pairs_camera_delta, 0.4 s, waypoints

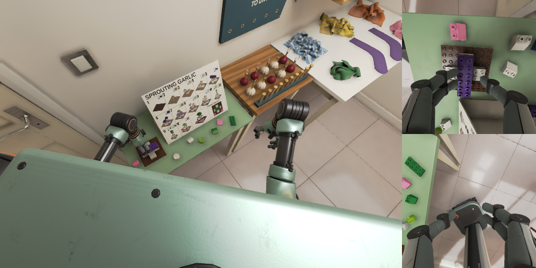R 284 28 705, 0 43 90, 82 52 -24, 47, tips 0 -33 145, 12 32 146, -12 31 146. L -287 61 802, 1 44 90, -55 -75 38, 40, tips 0 29 146, 12 -28 147, -12 -28 147. Base. Camera 1561, 0 -43 -90

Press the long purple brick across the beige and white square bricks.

R: position x=+0 y=+0 z=+0 grip=+1 thumb thumb_x=+0 thumb_y=-1 thumb_z=+0 index index_x=+0 index_y=+0 index_z=+0 middle middle_x=+0 middle_y=+1 middle_z=+0 | L: position x=-23 y=-5 z=+9 rotation rx=+0.7 ry=-0.3 rz=+0.9 grip=+1 thumb thumb_x=+0 thumb_y=+0 thumb_z=+0 index index_x=+0 index_y=+0 index_z=+0 middle middle_x=+0 middle_y=+0 middle_z=+0 | base forward=+0 left=+0 turn_left=+0.0
